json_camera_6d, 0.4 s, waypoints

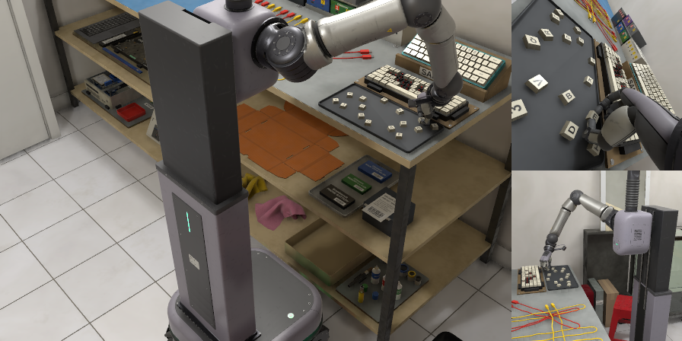R 457 -135 1690, 4 78 62, -7 -62 78, 6, tips 15 26 91, 15 50 92, 6 37 54, -8 35 48. Base. Camera 976, -4 -78 -62
{"arm": {"position": [0.457, -0.135, 1.690], "rotation": [-0.997, 0.075, -0.033, -0.073, -0.621, 0.781], "gripper": 0.006, "thumb": [0.015, 0.026, 0.091], "index": [0.015, 0.050, 0.092], "middle": [0.006, 0.037, 0.054], "ring": [-0.008, 0.035, 0.048]}, "base": [0.000, 0.000, 0.000]}

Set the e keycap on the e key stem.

{"arm": {"position": [0.453, -0.189, 1.695], "rotation": [-0.994, -0.037, 0.105, 0.104, -0.625, 0.773], "gripper": 0.000, "thumb": [0.015, 0.032, 0.088], "index": [0.016, 0.044, 0.089], "middle": [0.005, 0.038, 0.052], "ring": [-0.008, 0.036, 0.047]}, "base": [0.000, 0.000, 0.000]}
